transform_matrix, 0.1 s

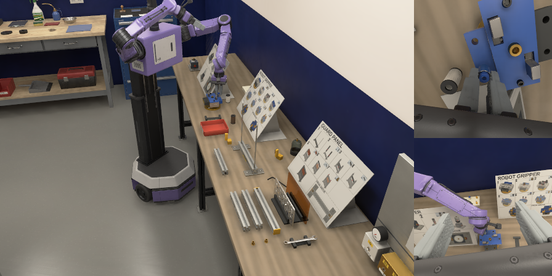R 388 48 560, 47 67 -57, 82 -57 0, 94. L 423 185 84, 0 0 -100, -92 -40 0, 17. Base. Camera 1741 -1558 1138, -53 65 -54, 78 63 -2
right matrix: 0.330 0.819 0.469 0.388 0.468 -0.574 0.672 0.048 0.820 -0.002 -0.573 0.560; gripper: 0.094
left matrix: 0.395 -0.919 -0.004 0.423 -0.919 -0.395 0.000 0.185 -0.002 0.004 -1.000 0.084; gripper: 0.017
base: 0.000 0.000 0.000

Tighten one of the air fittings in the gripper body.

right matrix: 0.330 0.819 0.469 0.389 0.468 -0.574 0.672 0.048 0.820 -0.002 -0.573 0.560
left matrix: -0.304 -0.953 -0.003 0.429 -0.953 0.304 0.003 0.186 -0.001 0.004 -1.000 0.084; gripper: 0.000
